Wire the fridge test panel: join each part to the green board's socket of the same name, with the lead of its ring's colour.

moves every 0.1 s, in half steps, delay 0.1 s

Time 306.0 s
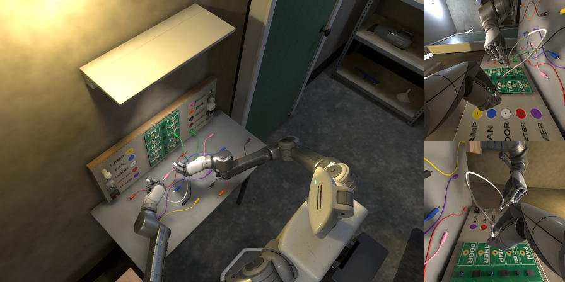C556 R479837433423546545439472426001t516538635i517561635m507549568r489547560e616823454 L452824404451545575429529436000t517462634i517439636m507452568r489453560e474799265

R475566515520492479500t503520493i503483493 L484514527476512521500t503481493i503517494
R474566517520490479500t503522492i503480492 L482514531477512519500t503479492i503519493
R469554521517492482500t503521492 L475512534482510515500
R464538525513494487500t503522492 L474508536486508512500
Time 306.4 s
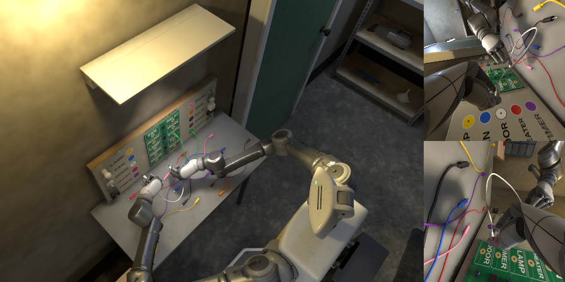C556 R473852436427549548442493419000t516538635i517560635m507549567r489547560e607814457 L447828411450550571421507440000t517461634i517439636m507452567r489453560e465780276

R461520526507496492500t503521492 L474502540490504508500
R460506528t503521492 L473498542
R464500525501500498500t503521492 L475496538
R471498525t503521492 L479496532t503482494i503516494
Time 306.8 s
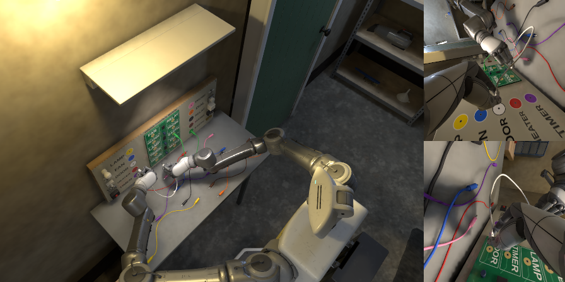C556 R463857442429550549444500417000t517539635i517561636m507549567r489547560e597810455 L440829419450551570419500442000t517461634i517439636m507452567r489453560e462771289

R485496514t503521492 L490496517t503484495i502514495
Rt502515495i502486495 Lt502490497i501508497
Rt501510497i501491497 L504498498
hold
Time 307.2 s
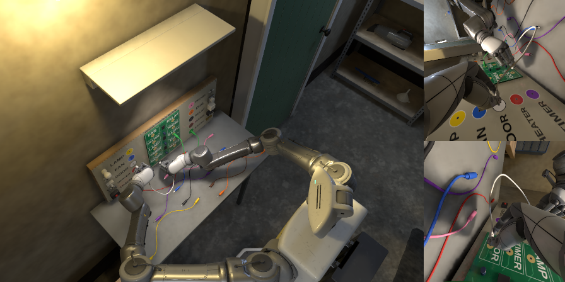C556 R460857445429551549443500418000t516538635i517561636m507549567r489547560e593808453 L437829423450551570419500442000t517461634i517438636m507452567r489453560e462769295

hold
hold
L504500500
L504500500
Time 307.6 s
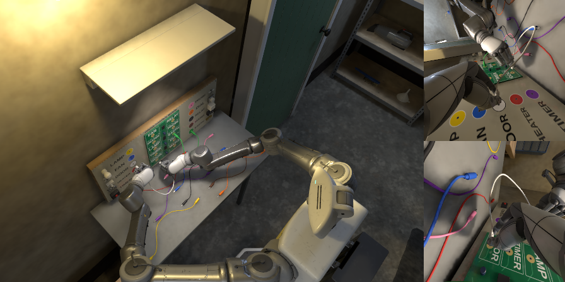C556 R460857445429551549443500418001t516538635i517561636m507549567r489547560e593808453 L437829422450551570419500442000t517461634i517438636m507452567r489453560e462769295

hold
hold
R500498504500498500500 L501498503498500499500
R495498509499496502500 L497496505497500498500
R495498509499496502500 L494496506
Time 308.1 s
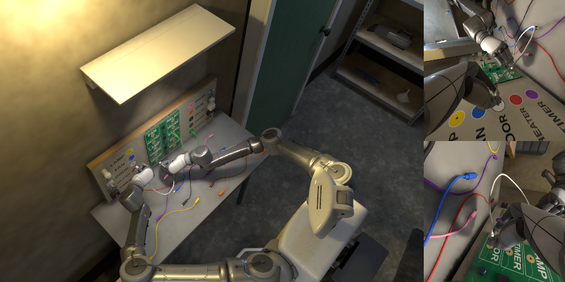C556 R460857445429551548444500417001t516538635i517561636m507549567r489547560e593808453 L437829423450552570419500442000t517461634i517438636m507452567r489453560e462769295

R496498507 L496496507
R496496507 L497498505
R497496505 L497498505
R500498504
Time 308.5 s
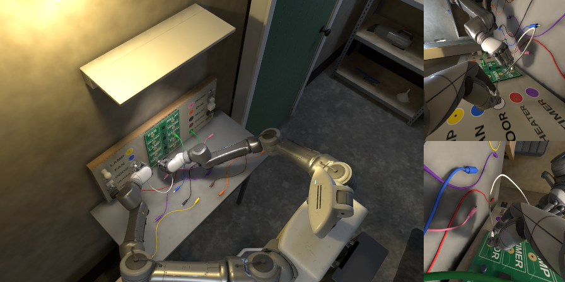C556 R458857447428551547445499416001t516538635i517561636m507549567r489547560e591807452 L435829424450553569419500442000t517461634i517438636m507452567r489453560e462767298

Rt502513496i502489496
Rt502515495i502487495
Rt502517494i503485494
R501498503t502518493i503483493 Li502510497
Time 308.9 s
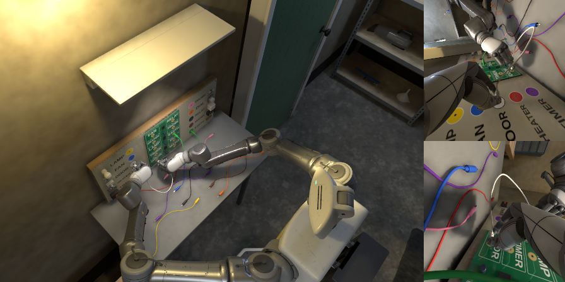C556 R458857447428551547445499416001t516538635i517561636m507549567r489547560e591807452 L435829424450553569419500442000t517461634i517438636m507452567r489453560e462767299

Rt502520493i503481493 Lt503487496i502512496
R501498503t502521492i503480492 L501498503t503484495i502515495r500500501
R499498506t503521492 L499498506t503486496i502513496
R494498510t503521493 L495498509t503485495i503515495
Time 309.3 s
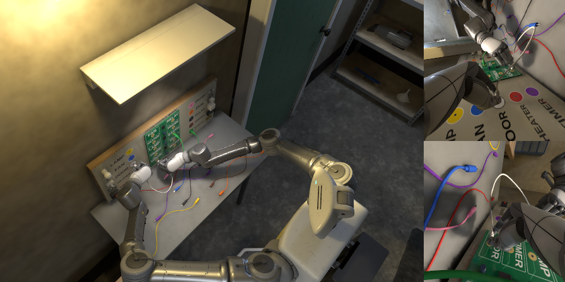C556 R458857447428551547445499416000t517539634i517561636m507549567r489547560e591807452 L435829424450553569419500442000t517461634i517438636m507452567r489453560e462767299

R490500513t503520493 L494498510t503483494i503518494
R490500513t503520493 L492500509t503482493i503520492
R494500510t503520493 Lt503481493i503521492
Rt502515495i503485494 Lt503486495i503516494
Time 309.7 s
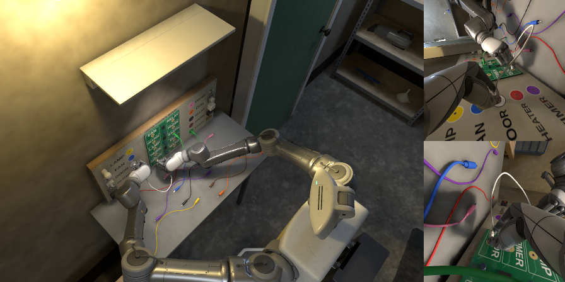C556 R457856448427551547445499416000t517539634i517561636m507549567r489547560e589807451 L433829425450553569419500442000t517459634i517438636m507452567r489453561e462767301

R498500508t501505499i501495499 L499502506t501495499i501505499
R499500506t500499500i500501500 L500502504t500501500i500499500
L501500503
Rt500499500i500500499 Lt500502500
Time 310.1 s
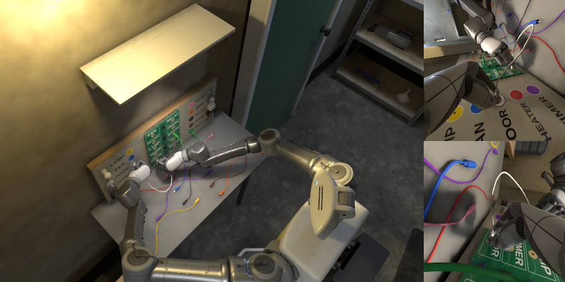C556 R456856449428551547445499416001t517539634i517563636m507549567r489547560e589807451 L433829426450553569419500442000t517460634i517436637m507452567r489453561e462767301

Rt500499500 Li500500499
Rt499497500i499502500 Lt500503500i500497500
Rt499494500i499506500m500498503r500499503 Lt499506500i499494499m500501503r500501503
Rt499496500m500499505r500499506 Li499496500m500501504r500501506
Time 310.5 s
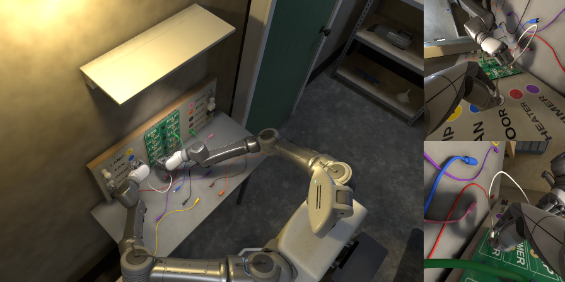C556 R456857449428551547445499416004t516536635i517564636m507549567r489547560e589807451 L433829426450553569419500442003t516463634i517435636m507452567r489453561e462767301

Rt500499500i500503500m500499508r500499506 Lt499503500m500501508r500501506
Rr500499506 Li500501500m499500506r500501506
Ri500499500m500500503r500498505 Lt500499500r500502505
Rm499500502r500498504 Lm500500502
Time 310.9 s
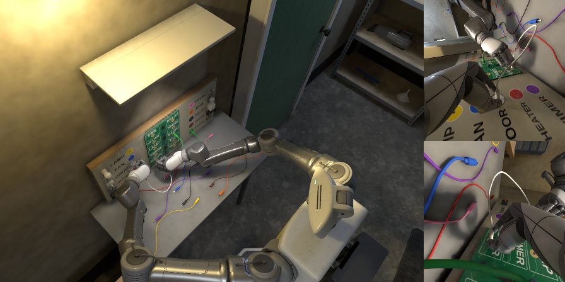C556 R456857449428550547445499416009t516533635i517569636m507547575r489545567e589807451 L433829426450553569419500442009t516467634i516431636m507453575r489455567e462767301

Rm499500502 Lm500500502r500501502
Lm500500502
Rm500500502 Lm500500502
Rm500500502 Lm500500502
R507500497502504501500m500500502 L510500499502496501500m500500502
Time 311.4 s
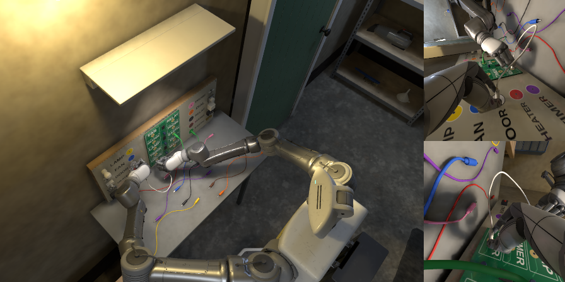C556 R456857449428550547445499416008t516533635i517568636m507547578r489543571e589807451 L433829426450553569419500442008t516467634i517432636m507453578r489457571e462767301

R511500490502510501500m500500502 L517502494503490502500m500500502
R514500485502514504500 L521502492502484504500
R514500485502514504500 L521500489504482505500
R515502486503514502500 L521500489504484505500
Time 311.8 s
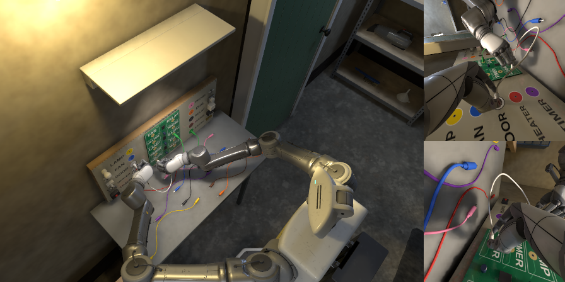C556 R458857447431549553439500421008t516533635i517568636m507547580r489543571e591810450 L436830425444551565424500435008t516467634i517432636m507453580r489457571e462774296

R514502488503516502500e504522486 L520500491504484505500
R511502490501512503500 L513500494504486505500e519572484
hold
L504498498
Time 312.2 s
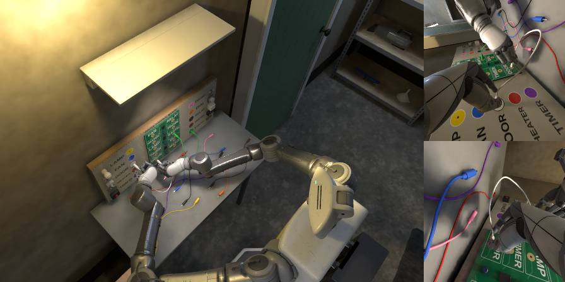C556 R460858445435547560432500427008t516533635i517568636m507547580r489543571e593815448 L438830423436548560431500427008t516467634i517432636m507453580r489457571e465789290

hold
Rt501504500i500496500 Lt500497500i500504500
Rt501506500i500494500 Lt500496500i500506500
Ri501494500 Lt501496500
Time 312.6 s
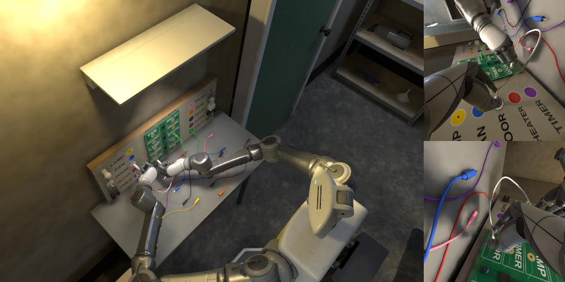C556 R460858445435547560432500426005t516535635i517566636m507547580r489543571e593816448 L438830422436547560432499427006t516465634i517434636m507453580r489457571e466791289

Rt501505500i501494500 Lt501496500i501506500
Rt501505500i501494500 Lt501496500i501506500
Rt501503500i501494500 Lt501496500i501506500
Rt500504498i500495498 Lt501496500i501506499
